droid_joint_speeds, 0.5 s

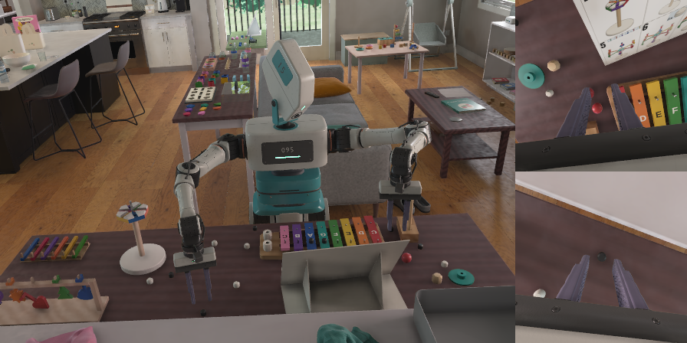R joints 95 28 -105 42 -77 77 1, 661 -317 809, 13 3 -99, 20 -98 -1, 41. L joints 117 55 -107 87 105 -96 21, 495 350 934, 0 0 -100, -16 -99 0, 37. Torso joints 248. Base. Camera 1806 -52 1830, -89 -4 -45, -1 100 -7

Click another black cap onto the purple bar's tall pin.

[-0.04, -0.02, 0.00, -0.06, 0.00, -0.03, -0.04, 0.68, 0.00, 0.00, 0.00, 0.00, 0.00, 0.00, 0.00, 0.71, 0.000, 0.000, 0.000, 0.000]
